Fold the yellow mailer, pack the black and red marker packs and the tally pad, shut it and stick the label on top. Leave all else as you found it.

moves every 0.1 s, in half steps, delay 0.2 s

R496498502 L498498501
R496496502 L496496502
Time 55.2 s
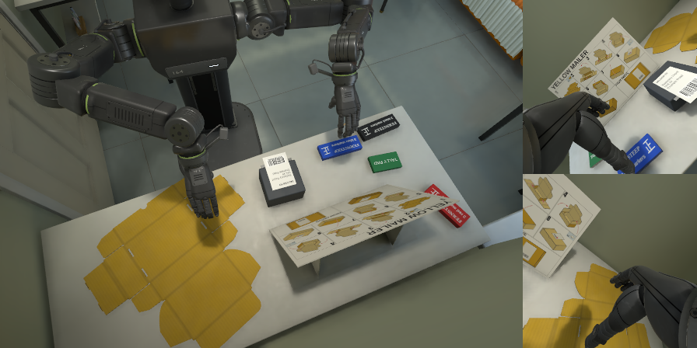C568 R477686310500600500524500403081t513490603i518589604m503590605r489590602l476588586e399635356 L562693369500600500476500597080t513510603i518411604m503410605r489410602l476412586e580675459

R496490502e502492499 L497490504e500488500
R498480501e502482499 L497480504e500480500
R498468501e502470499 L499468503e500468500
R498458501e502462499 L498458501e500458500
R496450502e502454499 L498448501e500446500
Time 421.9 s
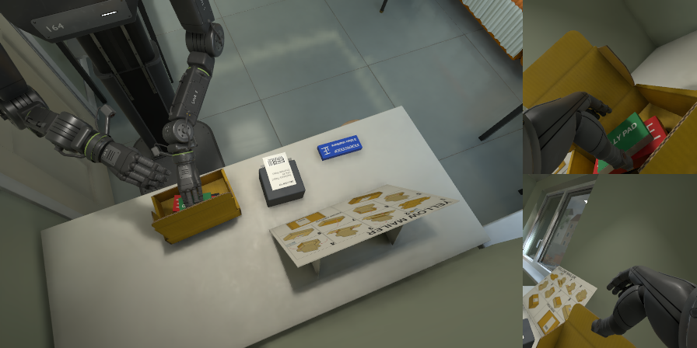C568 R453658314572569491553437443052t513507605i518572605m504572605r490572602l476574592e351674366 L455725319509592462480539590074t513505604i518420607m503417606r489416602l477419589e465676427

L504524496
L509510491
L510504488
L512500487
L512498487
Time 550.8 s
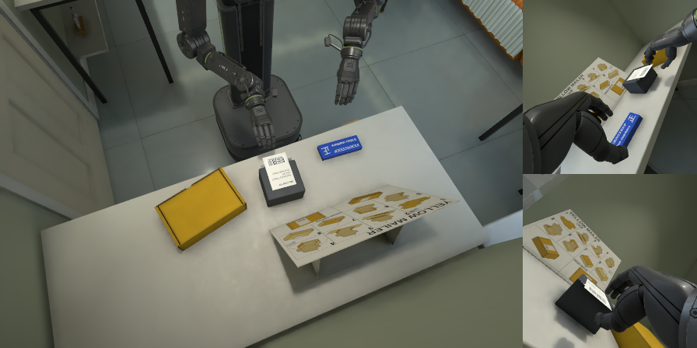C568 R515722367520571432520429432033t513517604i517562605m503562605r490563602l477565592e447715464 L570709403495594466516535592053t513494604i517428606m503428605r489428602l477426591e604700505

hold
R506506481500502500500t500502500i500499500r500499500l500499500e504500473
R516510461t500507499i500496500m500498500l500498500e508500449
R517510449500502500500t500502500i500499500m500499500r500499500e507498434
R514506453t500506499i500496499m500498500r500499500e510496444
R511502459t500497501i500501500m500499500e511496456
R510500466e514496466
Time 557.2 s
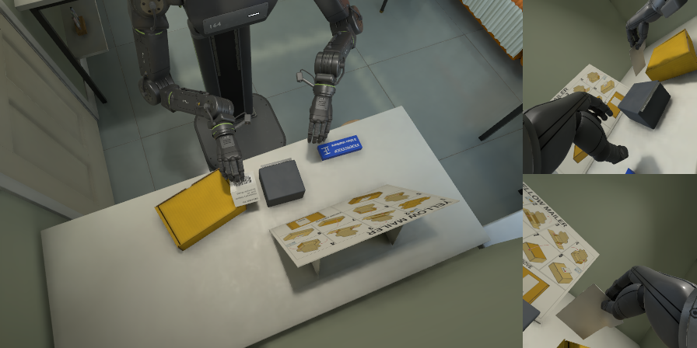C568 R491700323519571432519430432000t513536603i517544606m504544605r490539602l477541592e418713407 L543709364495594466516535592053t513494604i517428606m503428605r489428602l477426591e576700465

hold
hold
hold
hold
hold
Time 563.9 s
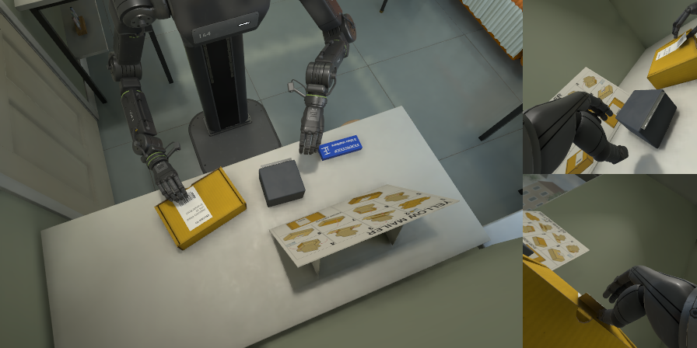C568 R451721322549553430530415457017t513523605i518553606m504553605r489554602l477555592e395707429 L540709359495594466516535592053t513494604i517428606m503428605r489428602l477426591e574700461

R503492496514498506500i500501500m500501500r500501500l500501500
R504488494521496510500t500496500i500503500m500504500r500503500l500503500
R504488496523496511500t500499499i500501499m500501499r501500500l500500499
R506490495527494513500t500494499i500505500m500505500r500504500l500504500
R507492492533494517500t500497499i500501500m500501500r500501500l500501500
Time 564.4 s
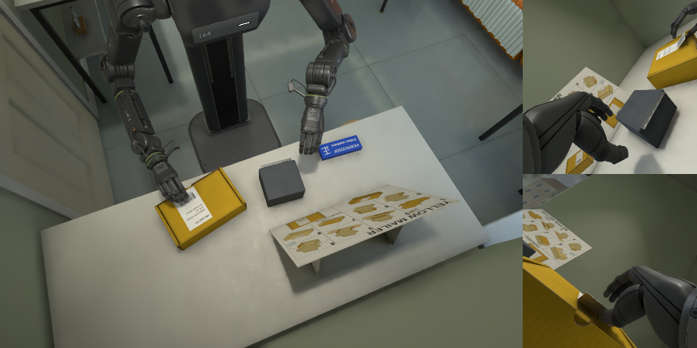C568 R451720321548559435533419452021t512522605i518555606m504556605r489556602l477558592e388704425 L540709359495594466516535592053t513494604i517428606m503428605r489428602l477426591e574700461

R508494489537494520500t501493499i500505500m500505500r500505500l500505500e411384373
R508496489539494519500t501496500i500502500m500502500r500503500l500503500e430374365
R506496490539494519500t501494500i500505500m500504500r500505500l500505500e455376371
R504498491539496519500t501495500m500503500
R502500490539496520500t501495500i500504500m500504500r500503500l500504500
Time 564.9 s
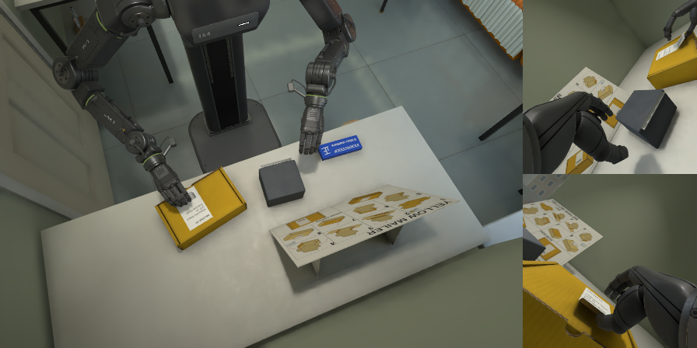C568 R453720319542580456545440434034t512515604i518561605m504561605r490562602l477563592e367679397 L540709359495594466516535592053t513494604i517428606m503428605r489428602l477426591e574700461

R502502490539498520500r500502500
R502504490539498520500t501497500i500503500m500503500r500503500l500503500
R503504492539498520500i500503500m500503500r500503500
R505504493539498519500t499498500r500503500l500502500
R505504493540498518500i500502500m500502500l500502500
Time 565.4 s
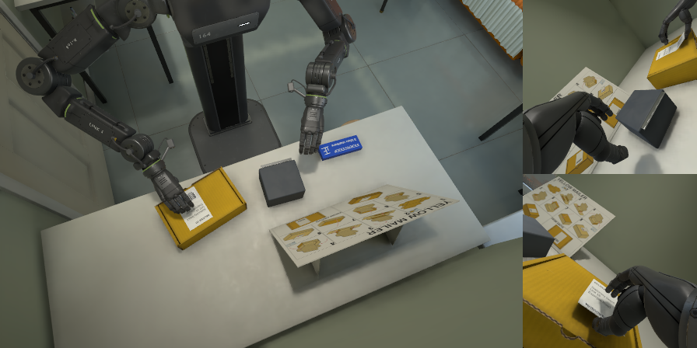C568 R453721317531593480553466422044t514509604i518565605m504566605r490566602l477568592e367664382 L540709359495594466516535592053t513494604i517428606m503428605r489428602l477426591e574700461

R508504494540498518500t498498501i500502500m500502500r500502500l500502500
R508504494540496518500t498499501
R508506498529496512500
R505508502t499502500
R502508504505500502500t500504500
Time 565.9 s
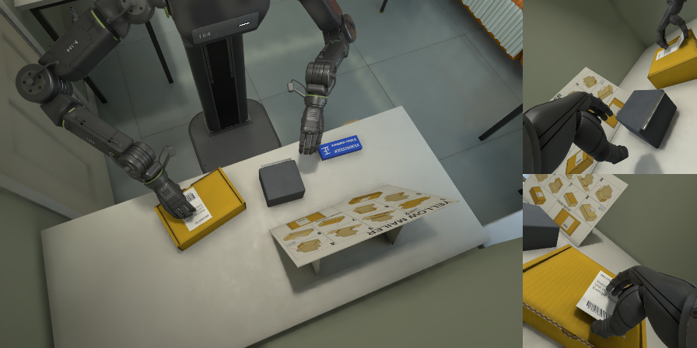C568 R454723316516598512557501418052t512505605i518569605m503569605r490569602l477571592e374662371 L540709359495594466516535592053t513494604i517428606m503428605r489428602l477426591e574700461

R498506505t500502500i500503500m500503500r500503500l500502500
Rr500503500
R496506506i500503500m500504500r500504500l500503500
R496506506t501498500i500503500m500505501r500506500l500503500
R496504509i500502500
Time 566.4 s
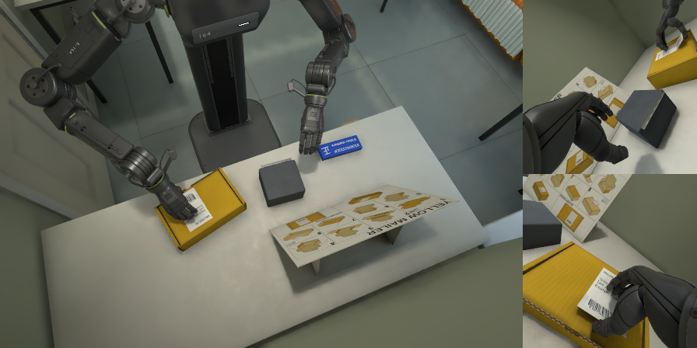C568 R454723316514598516557505418052t512507605i518571605m504571605r490571602l477573592e375663371 L540709359495594465516535592053t513494604i517428606m503428605r489428602l477426591e574700461

R496504509t501493500i500504500m499508501r500508500l500503499
R496504509t500497500i500501500m499505501r499505500l500501500
R497504508t500495500i500504500m499509500r499508500l500504498
R497504508t500498500i500502500r499505500l500502499
R496504509t500495500i500505500m499511500r500507500l500505498
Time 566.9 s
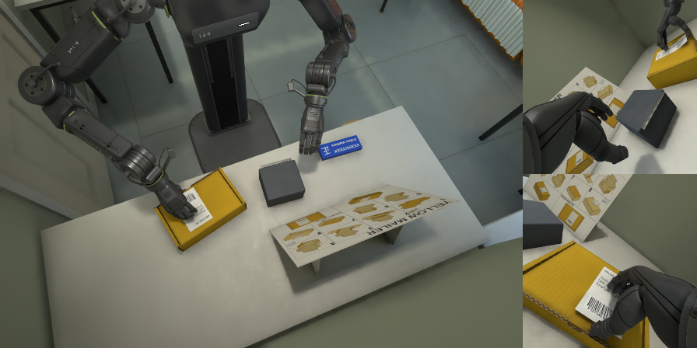C568 R453723318514598515557505418060t513503605i518575605m504576605r489579602l477577591e373662372 L540709359495594465516535592053t513494604i517428606m503428605r489428602l477426591e574700461

Rt500498500i500502500m499508501r500505500l500501500
R496504506t500495500i500505500m500511500r500507499l500504498
R496506506t500498500i500503500m500509500r500502500l500502499
R495506507t500495499i500505499m499513499r500501500l500504498
R497504508i500503500r500499501
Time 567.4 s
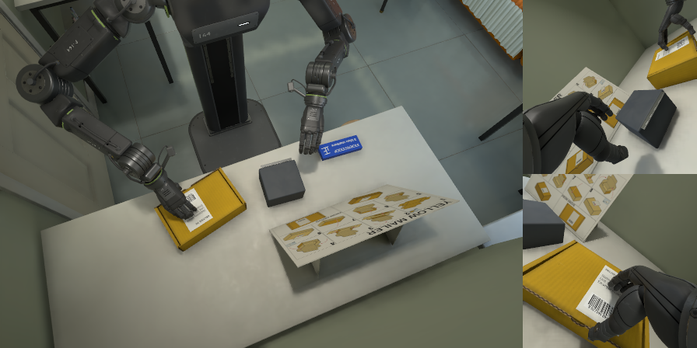C568 R452723319514598515557505418074t512496605i518582606m503583605r489588602l477582589e372661373 L540709359495594465516535592053t513494604i517428606m503428605r489428602l477426591e574700461

Rt500497500m499511499
R500504504m499506500
Rm499503500
Rm499501500r500499500
Rm499499501
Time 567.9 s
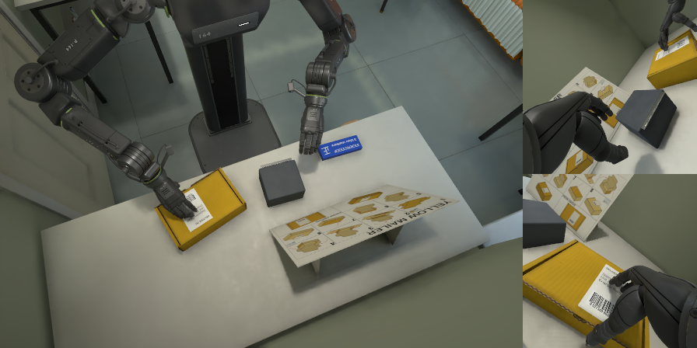C568 R452723320514598515557504418081t512492604i518586605m503593605r489587602l477585587e372661373 L540709359495594465516535592053t513494604i517428606m503428605r489428602l477426591e574700461

Rm499498501
R499496503m500496501
R501486502t500501501m500497501r500499500
R511484490496500502500i499499500m500493501
R525488474487498502500t500503501i499501500m500499500r500498500l500499500
R531498469483498502500t500509502i500498501m500499500r500499500
R530508471485498501500t500501500i500499500m500497500
R520516481489498501500t500501500i500497501m500498500l499502499
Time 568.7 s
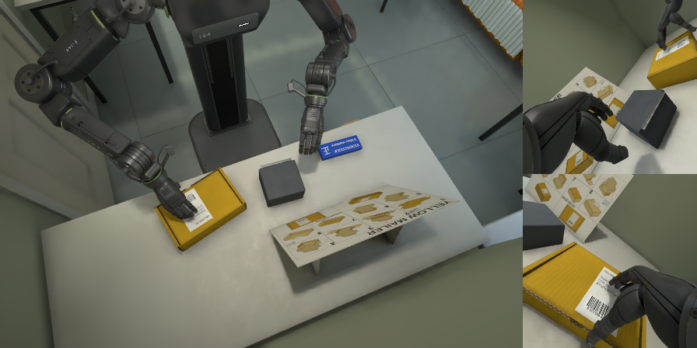C568 R454721317513598512557502418079t512495605i517586605m503588605r489585602l477583588e374662371 L540709359495594466516535592053t513494604i517428606m503428605r489428602l477426591e574700461

R509520491t500496499i500503499
R502516499498500501500t501500500i500504499
Rt500508501i500499500m500498500
R499496503t500515502i500495501m500496501
R499482503t500496499i500501499m500498500
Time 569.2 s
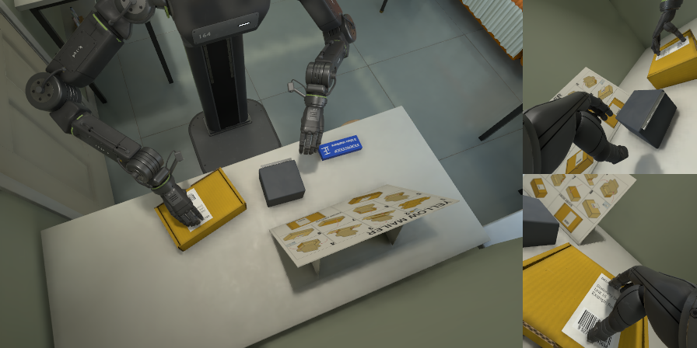C568 R457724313513599506558497419076t513497605i517584606m504586605r489585602l477583589e377665370 L540709359495594465516535592053t513494604i517428606m503428605r489428602l477426591e574700461

R485478523t500490498i500503499m500497501
R466480548t500490498
R449488573m499500500
R443496583m500501500
R452504569
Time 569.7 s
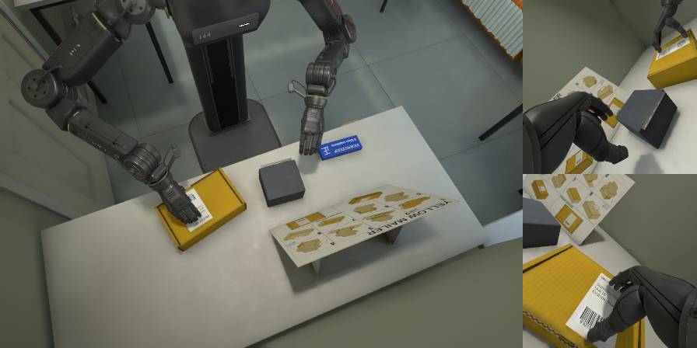C568 R455721316513599506558498418076t513495605i517584605m504584606r489585602l477583588e373662372 L540709358495594466516535592053t513494604i517428606m503428605r489428602l477426591e574700461

R468512548
R484520526
R495524512
R500518504
hold
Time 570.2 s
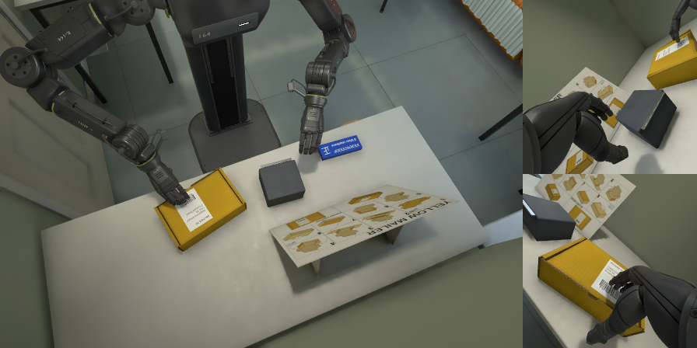C568 R446722329513599506558498419077t513495604i517584605m504585606r489585602l477583588e365654380 L540709359495594466516535592053t513494604i517428606m503428605r489428602l477426591e574700461

R499498503
R501488502
R501478502
R499470503500500500500t500502500i500499500m500499500r500499500l500499500
R485460501490500494500t500504501r500498500
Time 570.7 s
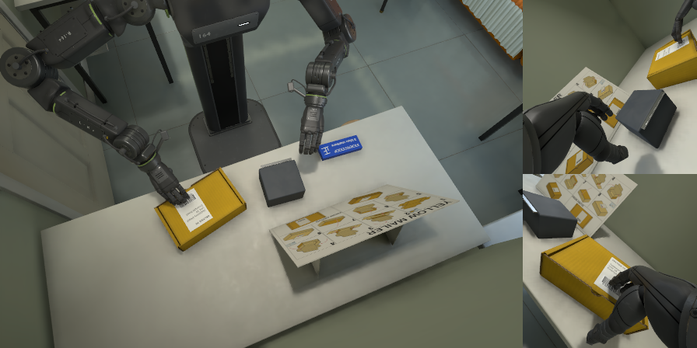C568 R446723329513599507558498419077t513495604i517584605m504585605r489585602l477583588e365654380 L540709359495594466516535592053t513494604i517428606m503428605r489428602l477426591e574700461

R466450499480500488500t500509502i500496501m500498500r500496500l500499501
R448442499475500481500t500502500i500497500m500497500
R438438498472500480500t500501500i500499500m500499500r500496500l499499500
R429436498475500481500t500495499i500502499m500499500r500499500l499500500
R420438498478498484500t500501500i500497500m500495500r500497500l500498501
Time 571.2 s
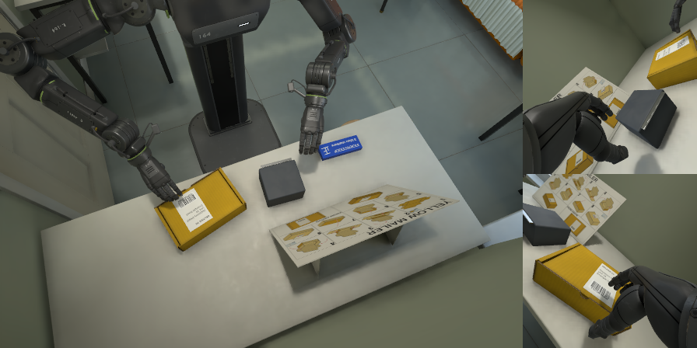C568 R440713328520598495557485419068t513500605i517580606m504582605r489581602l477581589e359641387 L540709359495594466516535592053t513494604i517428606m503428605r489428602l477426591e574700461

R414440499481498485500t500502500i500496500r500497500
R412442500481500485500i500496500m500495500
R436458501486500489500i500498500
R465478502t500499500i501500500m499500500
R489494501t500505500i500497500m500498500
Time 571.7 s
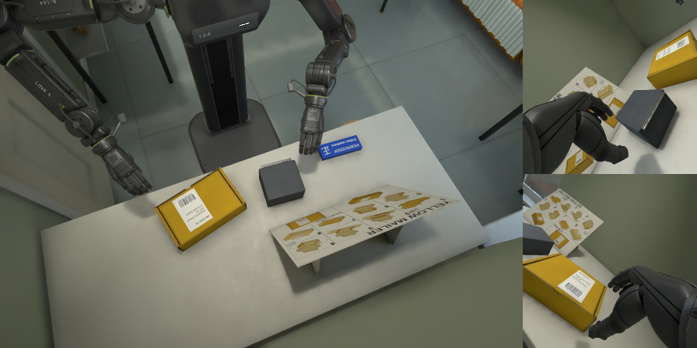C568 R423700327532593479554465424063t513501605i517577606m504577605r489577602l477579590e354629403 L540709359495594466516535592053t513494604i517428606m503428605r489428602l477426591e574700461

Rt500501499i500499500m500500499
Rt500502500i500498500m500498500
R504500503t500497499i500503500m500503500r500502500l500501500
R526516507506500504500
R556540510514500511500l500501499
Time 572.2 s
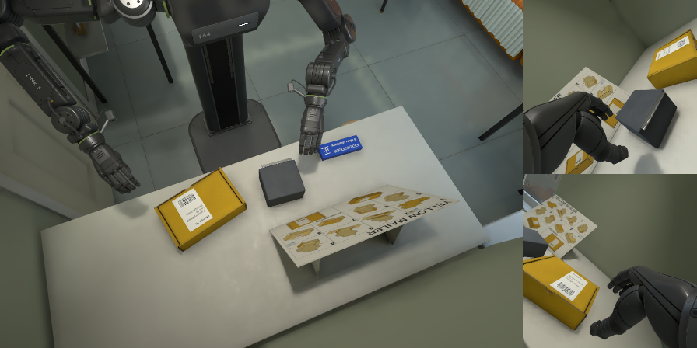C568 R420699326533592478554463425060t513503605i518575606m503576605r489577602l477578590e354629404 L540709359495594466516535592053t513494604i517428606m503428605r489428602l477426591e574700461

R582558512521500514500t500497500i500503500m500503500r500502500l500503499
R594568513522500518500t500499500i500501500m500501500r500501500l500502499e526552415
R587570512523502520500t500498500i500502500m500502500r500502500l499503499
R573570512525500523500l499502499
R556564510524500521500
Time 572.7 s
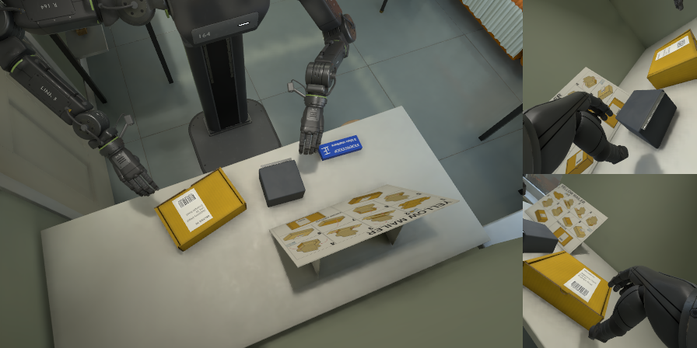C568 R433709328525596489556476421067t513499604i518579606m503580605r489580602l477580590e359636389 L540709359495594466516535592053t513494604i517428606m503428605r489428602l477426591e574700461

R544558507522500520500
R526546503514500515500
R513532503l500502499
R504524503
R499522503
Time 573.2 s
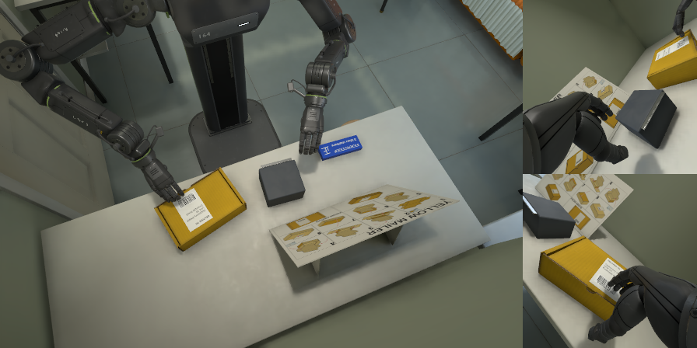C568 R443722330511599504558497419070t513498604i518581606m503581605r489581602l477579590e363653382 L540709359495594466516535592053t513494604i517428606m503428605r489428602l477426591e574700461

R499516503
hold
R501510502
hold
Rm500500502
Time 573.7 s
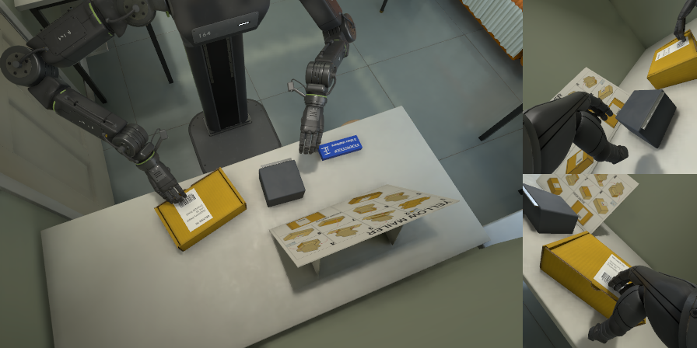C568 R443725330510599504558497419070t513498604i518581606m504581604r489581602l477579590e364656382 L540709359495594465516535592053t513494604i517428606m503428605r489428602l477426591e574700461

hold
hold
R499494503m500501502
R496478502503500501500t500498500i500501499m500503502r500502500l499503499
R487460502497500495500i500501500m500503502
R475444504489500488500t500498500i500502500m500502500r500502500l499504498
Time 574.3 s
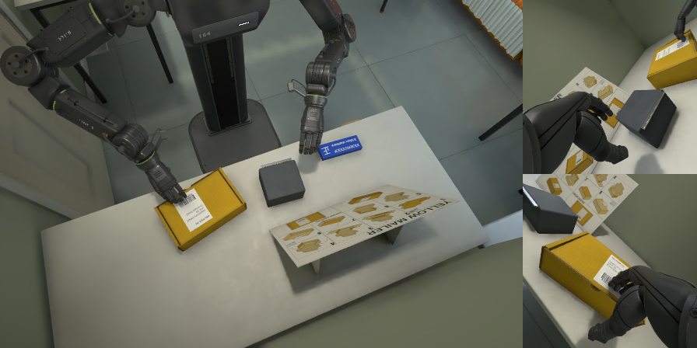C568 R444724330510599504558497419070t513498604i518581606m503581605r489581602l477579590e364656382 L540709359495594466516535592053t513494604i517428606m503428605r489428602l477426591e574700461

R460432505479500481500t500497500i500503500m500502499r500503500
R446430505475500477500i500503500m500502499l500503499
R429430502475498477500t500496500i500504500m500504500r500504500l500504498
R412436504478496478500t500498500i500502500m500502500r500502500
R401438503479498481500t500496499i500503499m500504500r500504500l500504498
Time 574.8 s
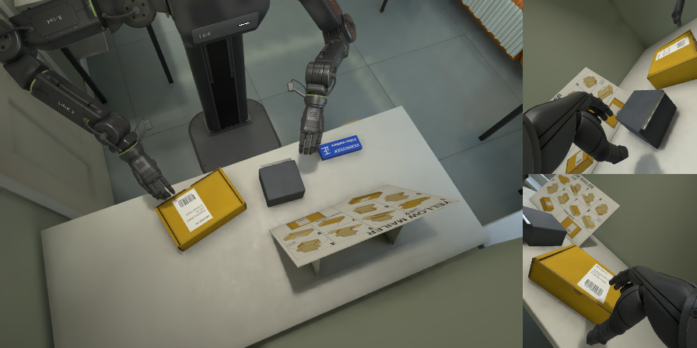C568 R435710329523597489556478420080t512493604i518586605m503586606r489586602l477584588e359635389 L540709359495594466516535592053t513494604i517428606m503428605r489428602l477426591e574700461

R401444503481500485500
R430462504487500488500
hold
hold
R500500500
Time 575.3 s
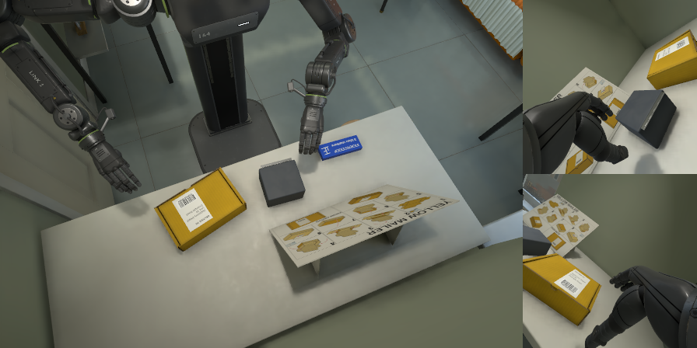C568 R418700329533592478554463425081t512489603i518588605m503589606r489590602l477588586e354630406 L540709359495594465516535592053t513494604i517428606m503428605r489428602l477426591e574700461

hold
hold
hold
hold
hold
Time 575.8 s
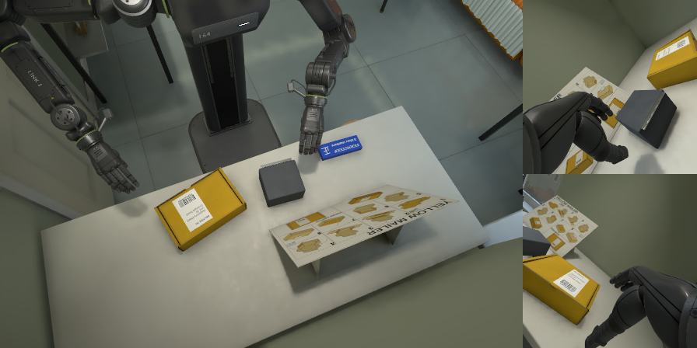C568 R418700329533592478554462425081t512489603i518588605m503589606r489590602l477588586e353630407 L540709359495594466516535592053t513494604i517428606m503428605r489428602l477426591e574700461

hold
hold
hold
hold
hold
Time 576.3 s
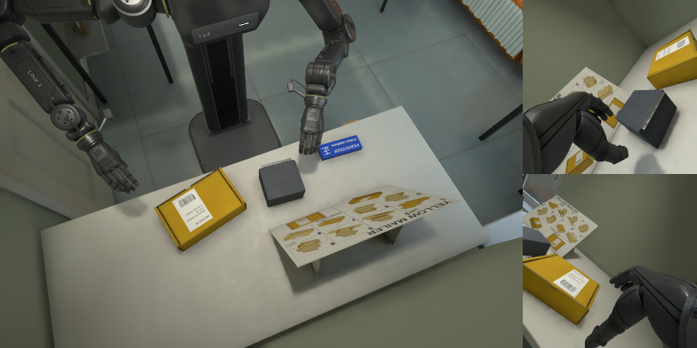C568 R418700329533592478554463425081t512489603i518588605m503589606r489590602l477588586e354630407 L540709359495594466516535592053t513494604i517428606m503428605r489428602l477426591e574700461

hold
hold
hold
hold
hold
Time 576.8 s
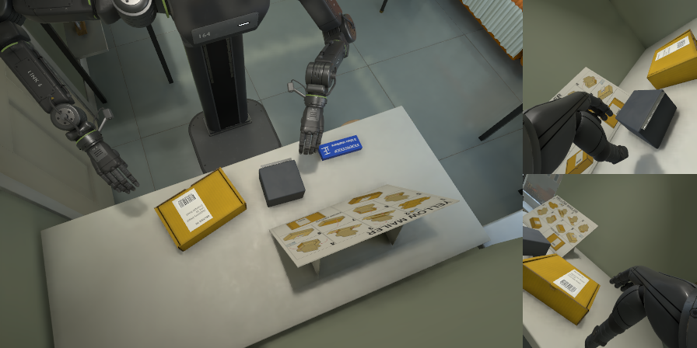C568 R418700329533592478554463425081t512489603i518588605m503589606r489590602l477588586e354630407 L540709359495594466516535592053t513494604i517428606m503428605r489428602l477426591e574700461

done
